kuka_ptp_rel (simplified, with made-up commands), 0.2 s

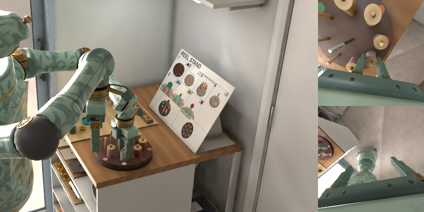R joints 130 43 -93 114 -101 121 -149, 375 -168 366, 0 0 -100, 0 -100 0, 110. L joints 81 47 -92 106 105 -96 125, 449 217 56, 1 0 -100, 57 -82 0, 31. Torso joints 353. Base. Camera 453 -1327 1086, 6 88 -47, 100 -5 5

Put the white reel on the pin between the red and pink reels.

L: PTP_REL {A1 0.01, A2 0.02, A3 0.02, A4 -0.18, A5 0.13, A6 -0.01, A7 -0.16}
L: GRIP(45.6)
